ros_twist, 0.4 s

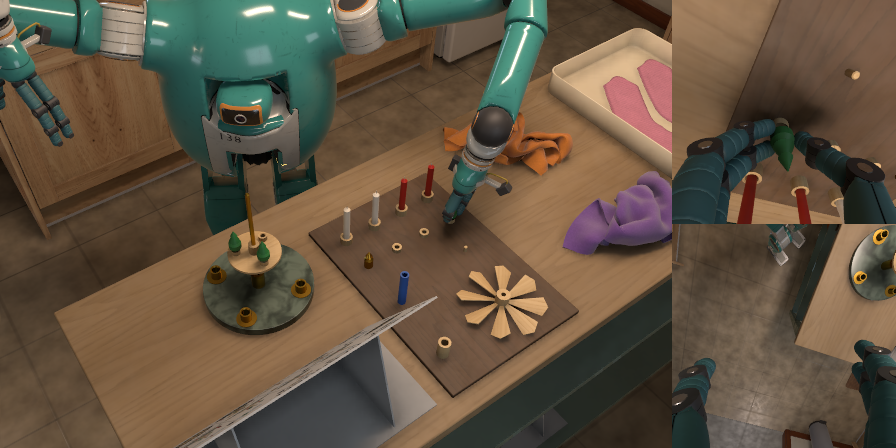R 351 -344 369, 0 0 -100, 64 77 0, 126, tips 0 -75 146, 12 74 147, -12 74 147. L 338 392 41, -5 -18 -98, 80 -59 7, 16, tips 0 17 145, 12 -16 147, -12 -15 147. Base. Camera 1303 39 1115, -66 8 -74, 12 99 0

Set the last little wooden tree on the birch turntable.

right_twist: {linear: {x: 0.000, y: 0.000, z: 0.000}, angular: {x: 0.00, y: 0.00, z: 0.00}}
right_gripper: {position: 0.126}
right_thumb: {thumb_x: 0.000, thumb_y: 0.000, thumb_z: 0.000}
right_index: {index_x: 0.000, index_y: 0.000, index_z: 0.000}
right_middle: {middle_x: 0.000, middle_y: 0.000, middle_z: 0.000}
left_twist: {linear: {x: 0.006, y: -0.013, z: 0.049}, angular: {x: 0.00, y: 0.00, z: 0.01}}
left_gripper: {position: 0.000}
left_thumb: {thumb_x: 0.000, thumb_y: -0.012, thumb_z: -0.005}
left_index: {index_x: 0.000, index_y: 0.009, index_z: -0.002}
left_middle: {middle_x: 0.000, middle_y: 0.009, middle_z: -0.003}
cmd_vel: {linear: {x: 0.000, y: 0.000}, angular: {z: 0.000}}
